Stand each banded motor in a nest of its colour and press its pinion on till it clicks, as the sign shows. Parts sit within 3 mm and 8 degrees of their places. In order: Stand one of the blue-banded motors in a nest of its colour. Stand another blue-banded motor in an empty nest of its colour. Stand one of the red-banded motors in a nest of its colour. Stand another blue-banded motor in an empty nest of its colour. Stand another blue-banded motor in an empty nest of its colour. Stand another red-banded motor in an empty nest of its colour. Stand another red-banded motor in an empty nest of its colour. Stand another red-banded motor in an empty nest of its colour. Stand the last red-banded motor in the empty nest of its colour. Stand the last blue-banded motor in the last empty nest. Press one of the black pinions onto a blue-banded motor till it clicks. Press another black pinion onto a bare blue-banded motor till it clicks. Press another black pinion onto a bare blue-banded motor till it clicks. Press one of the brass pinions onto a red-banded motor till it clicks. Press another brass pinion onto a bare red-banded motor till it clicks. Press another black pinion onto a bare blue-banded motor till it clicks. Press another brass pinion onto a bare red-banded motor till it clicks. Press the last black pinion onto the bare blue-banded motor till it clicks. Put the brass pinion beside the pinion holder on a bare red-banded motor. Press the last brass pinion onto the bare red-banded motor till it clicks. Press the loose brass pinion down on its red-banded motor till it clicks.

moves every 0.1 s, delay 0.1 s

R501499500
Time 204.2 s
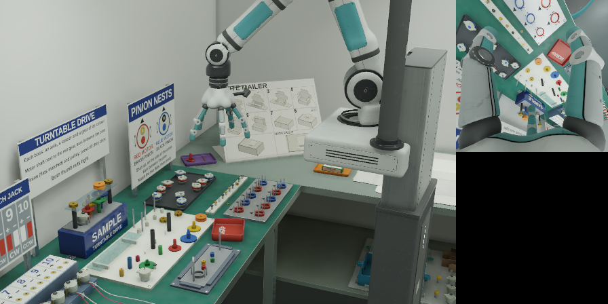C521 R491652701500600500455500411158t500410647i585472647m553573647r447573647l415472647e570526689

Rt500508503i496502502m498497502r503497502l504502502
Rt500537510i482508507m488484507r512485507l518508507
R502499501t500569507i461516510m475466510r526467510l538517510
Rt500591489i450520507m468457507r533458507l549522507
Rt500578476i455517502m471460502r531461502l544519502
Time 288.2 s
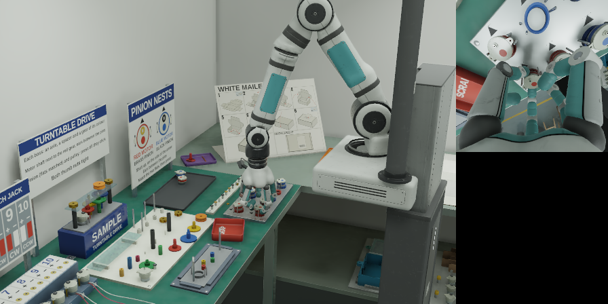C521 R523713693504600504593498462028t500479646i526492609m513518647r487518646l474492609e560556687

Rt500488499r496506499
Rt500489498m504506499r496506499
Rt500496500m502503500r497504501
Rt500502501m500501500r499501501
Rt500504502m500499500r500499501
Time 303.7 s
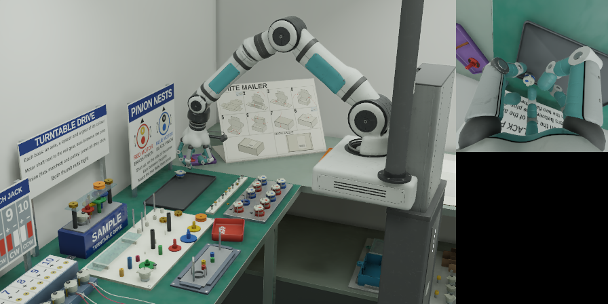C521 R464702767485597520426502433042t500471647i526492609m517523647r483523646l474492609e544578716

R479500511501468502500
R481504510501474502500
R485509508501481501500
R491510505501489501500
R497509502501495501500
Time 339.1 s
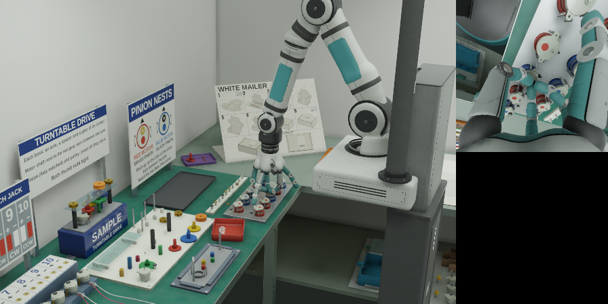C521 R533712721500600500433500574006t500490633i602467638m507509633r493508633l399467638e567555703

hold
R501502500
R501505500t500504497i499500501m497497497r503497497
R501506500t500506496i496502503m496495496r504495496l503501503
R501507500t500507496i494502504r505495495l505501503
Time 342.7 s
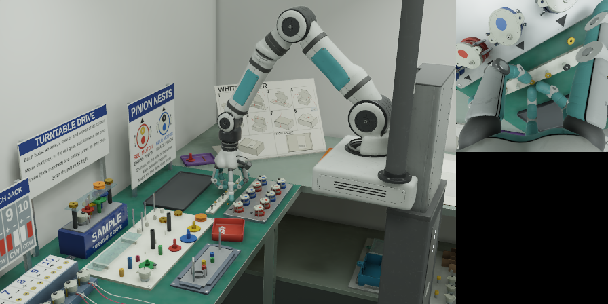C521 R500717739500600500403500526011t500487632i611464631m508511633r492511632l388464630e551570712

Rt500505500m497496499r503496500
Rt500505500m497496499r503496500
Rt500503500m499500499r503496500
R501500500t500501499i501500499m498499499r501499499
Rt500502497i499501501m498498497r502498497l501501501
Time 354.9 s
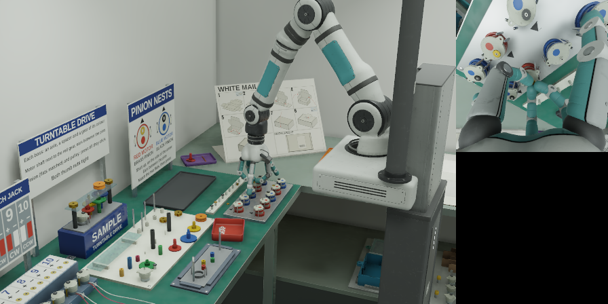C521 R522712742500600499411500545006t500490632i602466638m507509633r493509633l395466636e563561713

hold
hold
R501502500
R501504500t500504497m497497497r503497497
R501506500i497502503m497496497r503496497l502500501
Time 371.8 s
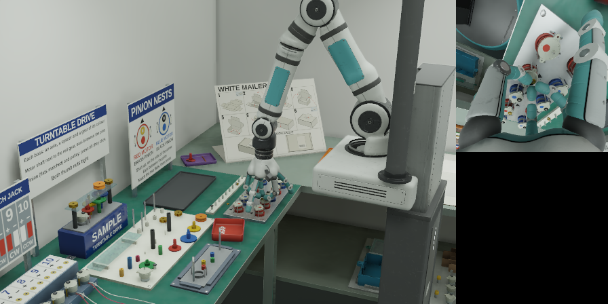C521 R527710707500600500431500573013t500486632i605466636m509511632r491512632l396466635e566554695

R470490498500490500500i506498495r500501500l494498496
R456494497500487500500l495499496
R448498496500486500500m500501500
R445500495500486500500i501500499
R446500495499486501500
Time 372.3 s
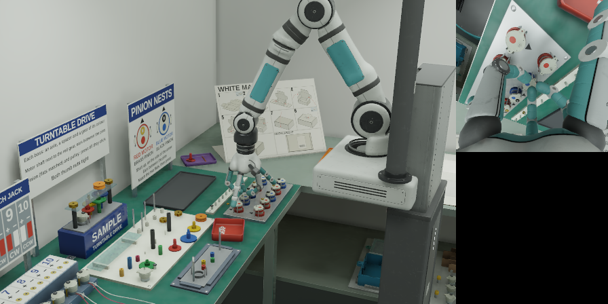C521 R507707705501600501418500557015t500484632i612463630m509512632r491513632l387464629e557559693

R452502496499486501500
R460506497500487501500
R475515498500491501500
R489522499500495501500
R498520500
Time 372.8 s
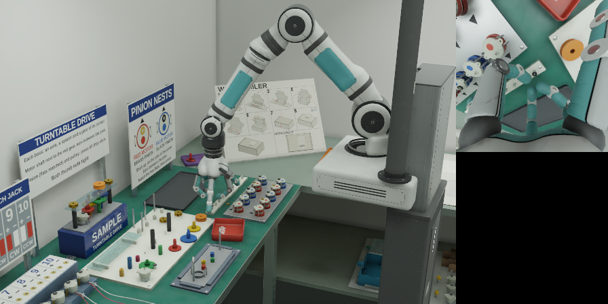C521 R486712703500600500408500538015t500484632i613463629m509513632r491513632l387464629e545568693

R501512501
R502505501
hold
R501499500500500500500
hold
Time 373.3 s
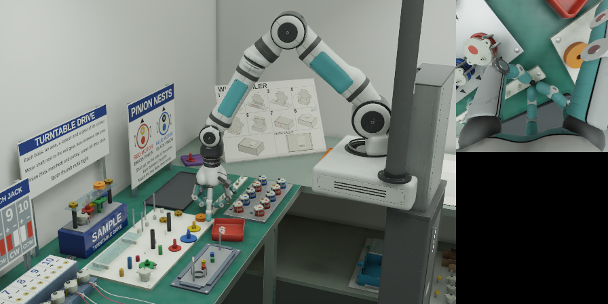C521 R486717703500600500407500537015t500484632i613463629m509513632r491513632l387464629e543571693

hold
Rt500501500m499499500r501499500
Rt500505500m498496500r503496500
hold
Rt500505500m497496500r503496500
Rt500505500m497496500r503496500
Rt500503500m497496500r503496500
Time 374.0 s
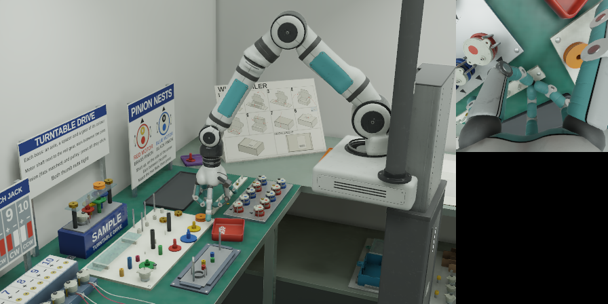C521 R485717703500600500407500537006t500490633i613463629m507509633r493509633l387464629e543570693

Rt500501498i499500501m499499498r501499498l501500501
Rt500502497i495501504r502499497l504501503
Ri494502505l505501504
Ri494502505l505501504
Ri494502505m498499499l506502505
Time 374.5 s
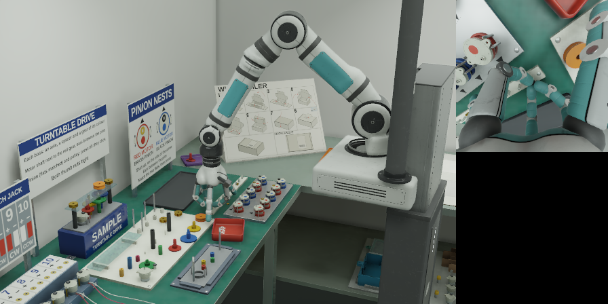C521 R486717703500600500407500537006t500490632i608465634m507509632r493509633l392465633e543571693

Rt500501499i495502504
Rl505502504
hold
R501498500
R501497500t500502499i499500501
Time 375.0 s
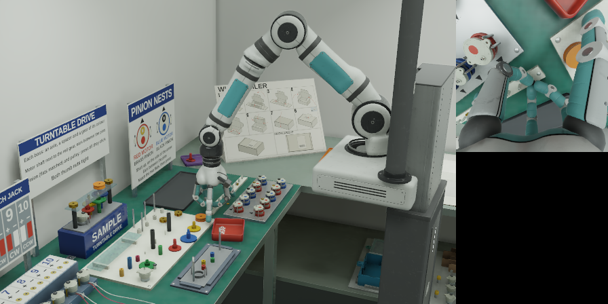C521 R486717703500600500407500537006t500490632i603467637m507509632r493508633l398467638e543570693

R501491501
R503485501
R509478503500498500500
R518475507500495500500
R533481514501493500500i500500499
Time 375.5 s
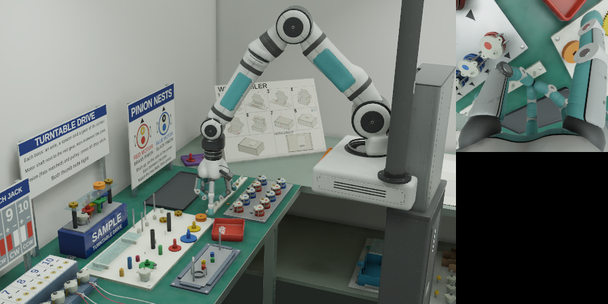C521 R489708704500600500406500534006t500490632i602467638m507509633r493509633l398467638e550564693

R546492520501492499500
R548499520501491499500
R542502517501492499500
R528508511501493500500
R515514506501495500500
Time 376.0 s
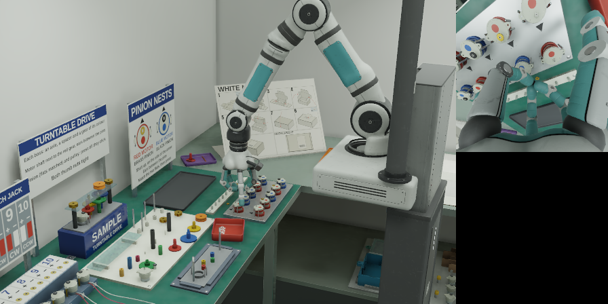C521 R510708713500600502402500520006t500490632i602467637m507509633r493509633l398467638e560558697

R506513503
R502508501500501500500
R501502500499507500500
R502500500498513500500
R501501501498516500500
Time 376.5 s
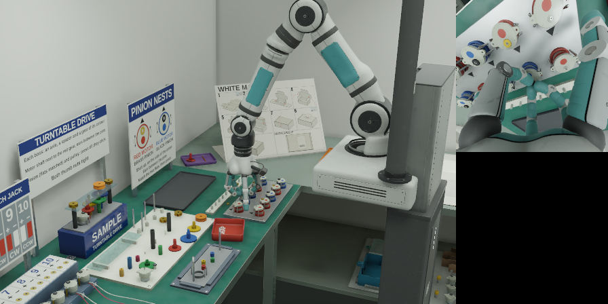C521 R511712714500600501404500527006t500490632i602467637m507509632r493509633l398467638e557560698

R501500500499517501500
R501500500500518501500
R501499500500517500500i499500501
R501499500500517500500
R501500500500517500500
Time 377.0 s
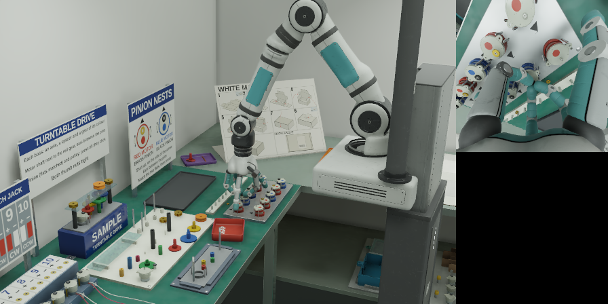C521 R511712714500600500417500556006t500490632i602467638m507509633r493509633l398467638e557560698

R501499500501517499500
R501499500501514498500
R501500500500503500500
R501500501499492502500
R502499501499491502500
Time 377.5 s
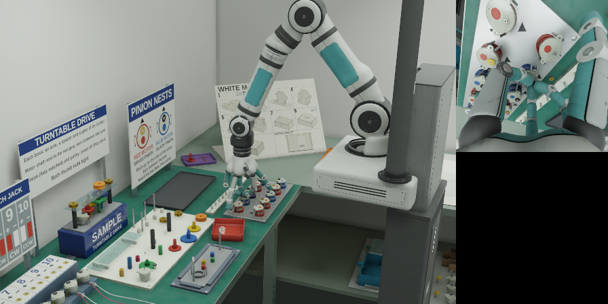C521 R511712714500600501425500566006t500490632i601467638m507509633r493509633l398467638e557560698

hold
hold
hold
R501502500t500503497m497497497r503497497l501500500
R501505500t500505496i497501502m496495496r504495496l503501502
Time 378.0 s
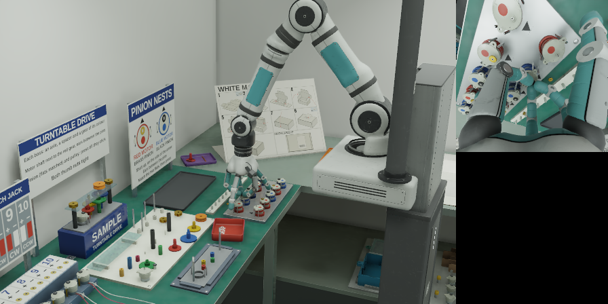C521 R511712714500600500423500563006t500490632i601467638m507509632r493509633l398467638e557560699

R501506500t500506496i494502504l505502503
R501508500t500506496i494502504l507502504
Rt500504498i494502504m497497498r503497498l506502504
R502507500t500503499i499501501m498498499r503498499l502500501
Ri503499498l497499498
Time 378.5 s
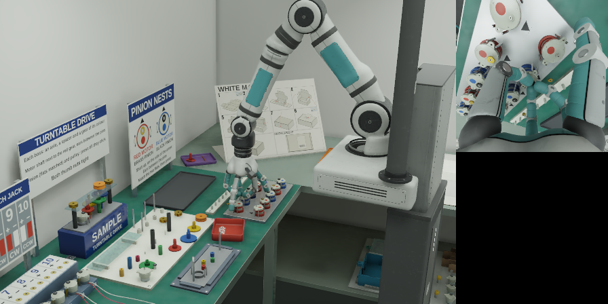C521 R511713714499600500423499563006t500490631i595469643m507509631r493508632l405469643e556561699

hold
R502506500t500502499r502498499
R502503500t500501500i499500501m499499500r501499500l501500501
R502500500t500499500i497501502m500501500r500501500l503501502
R502499500
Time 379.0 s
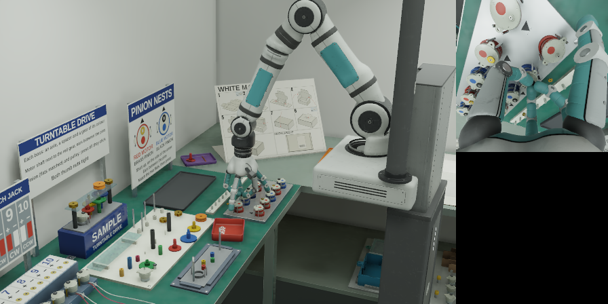C521 R511713714500600500423500563006t500489631i597468641m507509631r493508632l403468641e557560699

R501498500t500499500m501501500r499501500
R501497500t500498500m501501500r499501500
R501496500t500496500i508498495m502503500r498503500l492498495
R502493500t500496501i512496491m501503501l488496492
R501490501500503500500i513496491r499503501l487496491
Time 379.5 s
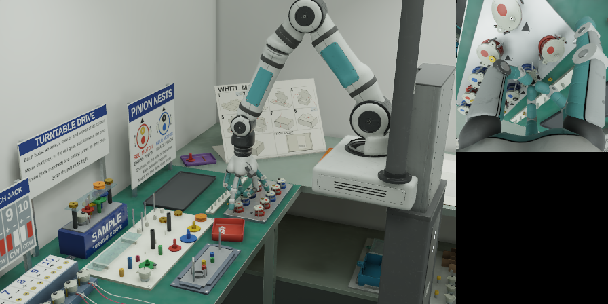C521 R511711714500600500423500563013t500485631i601467639m509512632r491511632l399467638e558560698

R501490501500513500500i510497492l490497492
R501491501500523500500i507498494l494498494
R500492502500532500500l496499496
R499492503500537500500i502499498
R499492503500539500500
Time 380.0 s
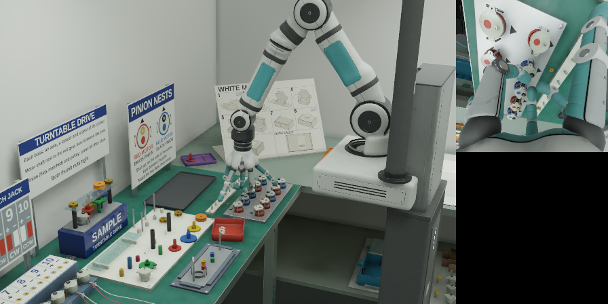C521 R510707715500600500458500591015t500484632i609465633m509512632r491512633l389464630e561557697

R499493504500539500500l499499499
R498494505500539500500i504499496
R497495506500539500500
R496496507500539501500
R497498507500538501500i502499498
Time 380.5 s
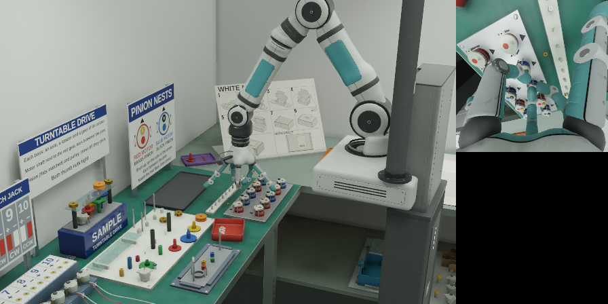C521 R508704717500600500529500596015t500484632i609465633m509512632r491512633l388463629e562557698

R498498506500534500500
R498499505500528500500
R499499503500516500500i504499496
R500499502500506500500
hold
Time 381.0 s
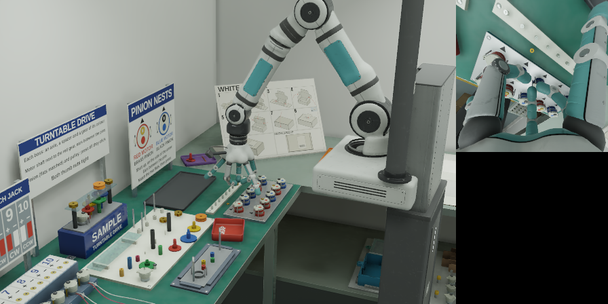C521 R507704719500600500564500576015t500484632i609465633m509512632r491512633l388463629e561557699

Ri502499498
Rt500489507i506498495m496494500r504494500l502501501
Rm506508507r494508507l511504508
Rm507509507r493510507l515505511
Rt500497502m508512507r492512507l515505510
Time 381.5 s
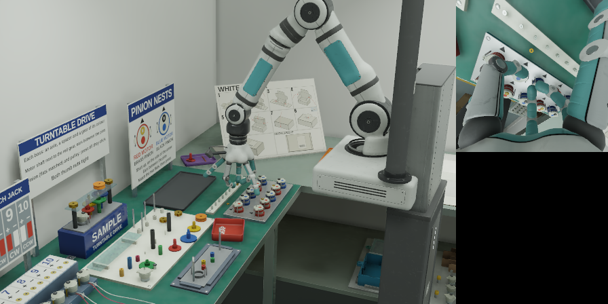C521 R507704719500600500564500576028t500474639i613463628m512516637r488516638l396466635e561557699

Rt500499501i499500500m506508505r495508505l516505509
Rm504505504r496505504l516505508
Ri498501501m503504504r497504504l517506507
Rt500499501m502503504r497504504l517506506
Rt500496503m502503503l517506505
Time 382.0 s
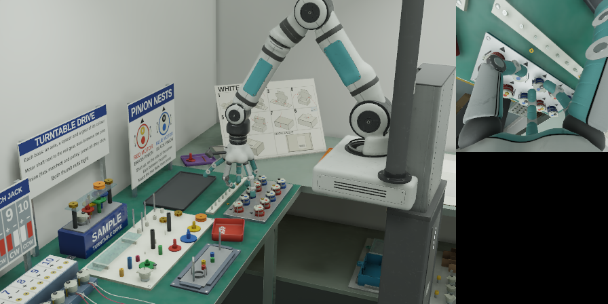C521 R507704719500600500564500577045t500474640i611464630m519526644r481526645l420474648e561557699

Rt500492506m502502502l518506504
Rr499501501l518506503
Rl518506502
Rt500499501l518506500
Rl499499498
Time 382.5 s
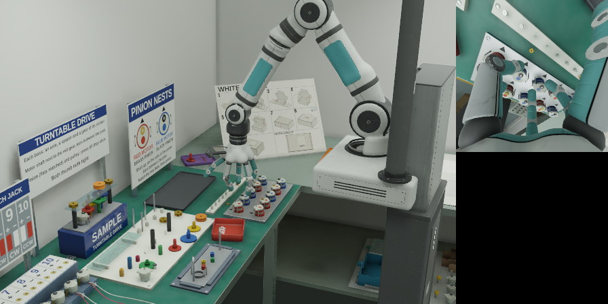C521 R507704719500600500564500577053t500466646i611464630m520527646r480528647l447483652e561557699

Rl517505498
Rl509503502
Rl517506498
Rl517506496
Rl517505496
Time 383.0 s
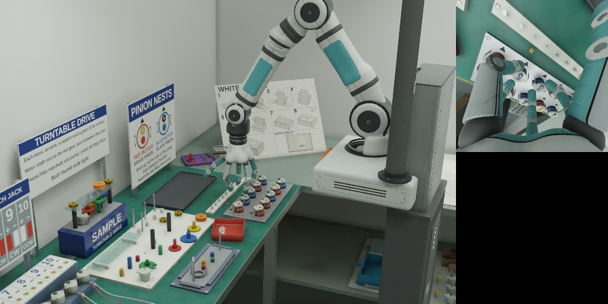C521 R507704719500600500564500577053t500466646i611464630m520527646r480528647l464489650e561557699

Rl516505495
Rl516505493
Rl515505493
Rl515505492
Rl514505491
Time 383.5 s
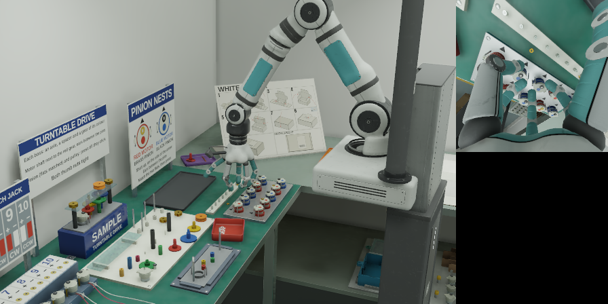C521 R507704719500600500564500577053t500466646i611464630m520527646r480528647l488496641e561557699

Rl513504490
Rl513504489
Rt500510500m495494501r505493500l507502499
Rt500510503r504494501l511504488
Rt500510502m495494501r504494501l511504488
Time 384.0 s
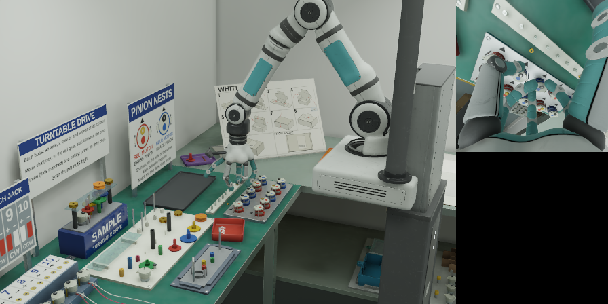C521 R507704719500600500564500577043t500472647i611464630m518524647r482524647l504501630e561557699

Rt500513500m496494501r504494501l511504487
Rt500511498m496494500r505494500l509503487
Rm496494500r505494500l508503486
Rm495493500r505494500l507502487
Rm495493499r505493499l504501490
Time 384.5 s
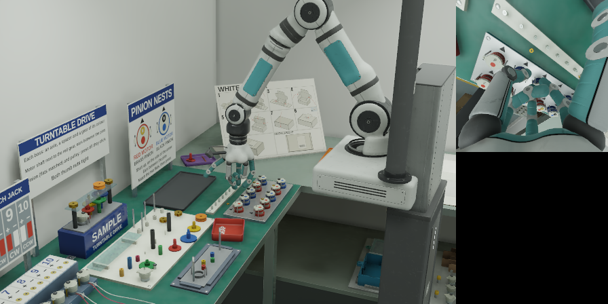C521 R507704719500600500564500577021t500486647i611464630m512516648r488516648l519507608e561557699

Rm495494498r505493498l502500492
Rl501500493
Rl500500494
Rl500500494
Rl499500495
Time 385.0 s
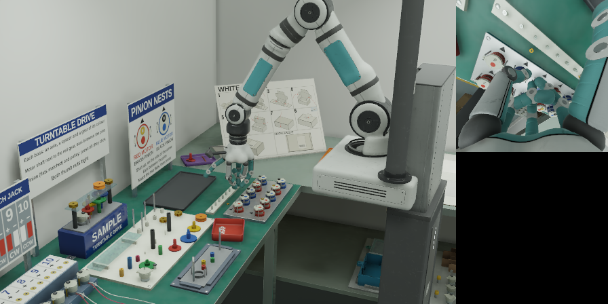C521 R507704719500600500564500577011t500486647i611464630m507510647r493510647l521507598e561557699

R500500500l499500495
R494500498500497500500
R488500496500494500500
R482506494500493501500
R481515494500493501500
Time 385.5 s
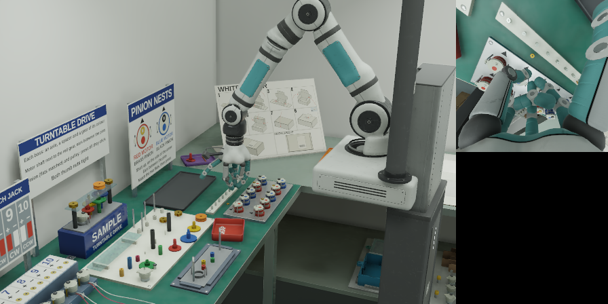C521 R502705718500600500559500581011t500486647i611464630m507510647r493510647l520507593e558559699

R488524497
R496527499
R501522500
R502514500
R502509501
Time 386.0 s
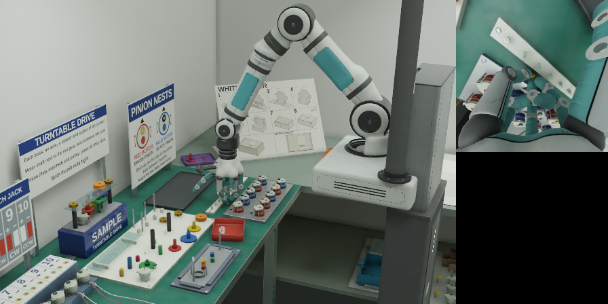C521 R499717716500600500556500583011t500486647i611464630m507510647r493510647l520507593e549567700

R501506501
hold
hold
Rt500511497m494492496r507491495
Rt500518492m491488491r509488490
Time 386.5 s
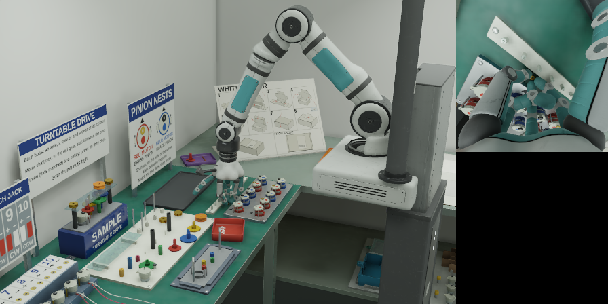C521 R498718717500600500556500583007t500488646i611464630m507509646r493508646l520507593e548568701

Rr509489491
Rt500511494
hold
hold
hold
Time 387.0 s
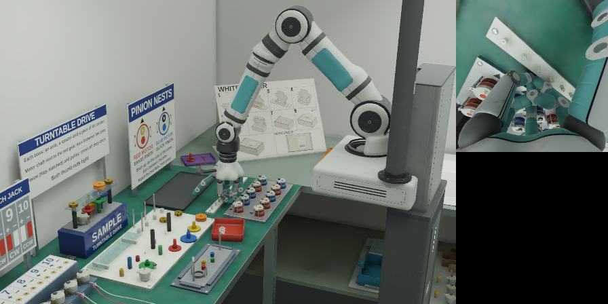C521 R498718717500600500556500583000t500495645i611464630m506506644r494505644l520507593e548568701

hold
hold
hold
R502499500
R502498500
R502497500
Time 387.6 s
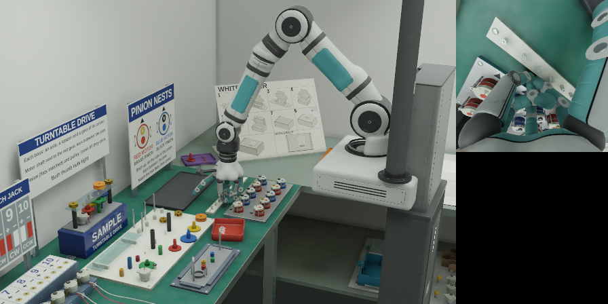C521 R498718717500600500556500583000t500495645i611464630m506506644r494505644l520507593e548568701

R501495500
R501493501
R501490501
R502487501
R504485501
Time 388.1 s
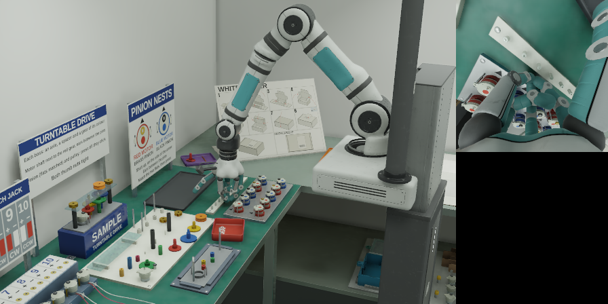C521 R499715717500600500556500583000t500495645i611464630m506506644r494505644l520507593e551565700

R507484502
R509486503
R510489503
R509493503
R507496502
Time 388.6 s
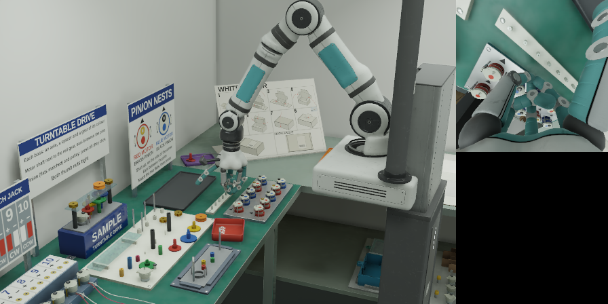C521 R502708718500600500556500583000t500495645i611464630m506506644r494505644l520507593e556561699

R504498502
hold
hold
R501499500
R501498499
R502495496500499500500
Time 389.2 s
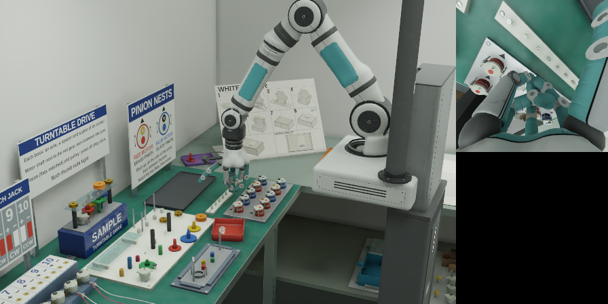C521 R503708718500600500556500583000t500495645i611464630m506506644r494505644l520507593e557560699

R504492490
R507493475500498500500
R509497462
R510499460500498500500
R508500467499498500500
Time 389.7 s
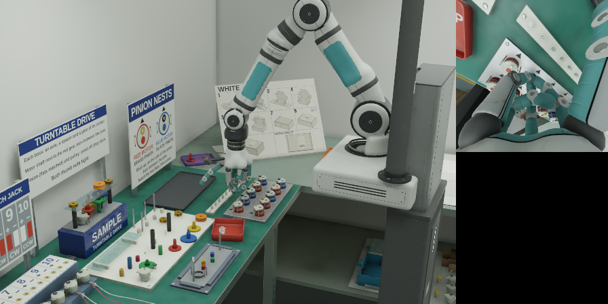C521 R506706706500600501554499584000t500495645i611464630m506506644r494505644l520507593e560557692

R506504480499498500500
R503507491
R501508498
R501506500
hold
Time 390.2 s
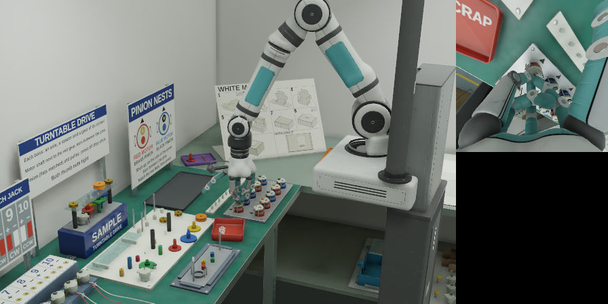C521 R508709698500600500552500585000t500495645i611464630m506506644r494505644l520507593e558558690

hold
hold
Rt500491502m503507501r497507501
Rt500486503
Rm503507500r497507500
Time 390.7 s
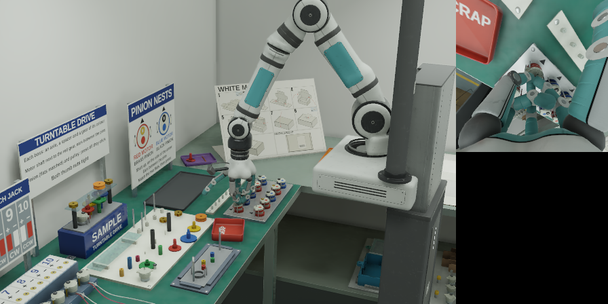C521 R508709698500600500552500585003t500492645i611464630m507507644r493507644l520507593e558558690

Rt500486501m504507500r496507500
Rt500486501m505507501r495507501
Rt500486500m506509502r494509502
Rt500491498m506508502r494509502
Rt500498499
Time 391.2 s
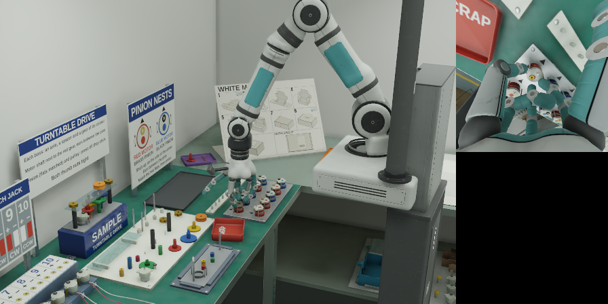C521 R508709698500600500552500585035t500470647i611464630m514519646r486519645l520507593e558558690

Rt500502500r498503501
hold
hold
R501493500500499500500
R501487503500497500500
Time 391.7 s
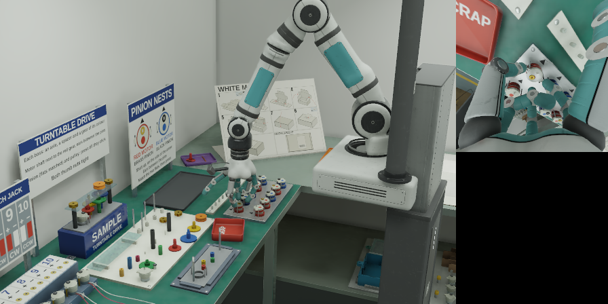C521 R508709698500600500552500585041t500471647i611464630m517523646r483523647l520507593e559558690

R501486514500489500500
R500490527500479500500
R499495537500470500500
R499498542500465500500
R498499544500463500500
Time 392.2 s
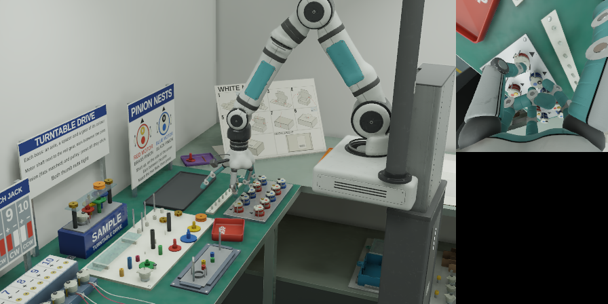C521 R507704711500600500519500598041t500471647i611464630m517523646r483523647l520507593e561557696

R499499543500463500500
R499499543501463500500
R499499543501462500500
R499500543500462500500
R499500543500463500500
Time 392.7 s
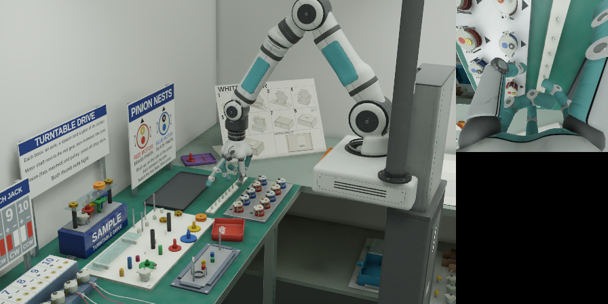C521 R505704734500600500453500588041t500471647i611464630m517523646r483523647l520507593e560561707

R499499543501463500500
R499500542501464501500
R499508535500469500500
R500516526500476500500
R500522514501487500500
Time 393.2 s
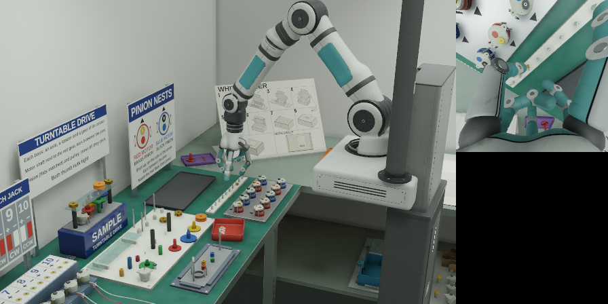C521 R504707754500600499410501544041t500471647i611464630m517523646r483523647l520507593e557567718

R501523505
R501518499
R501511499
R501505499
hold
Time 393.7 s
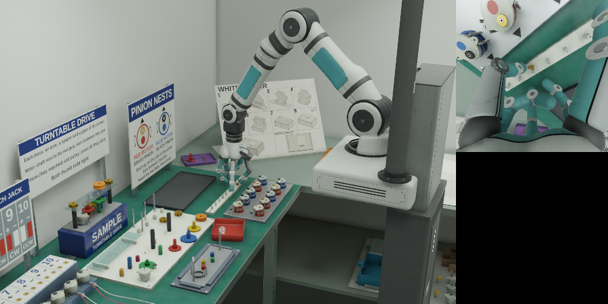C521 R504716757500600500407500538041t500471647i611464630m517523646r483523647l520507593e553572721

hold
hold
R499498498
R497498497
R497499496
R498500496
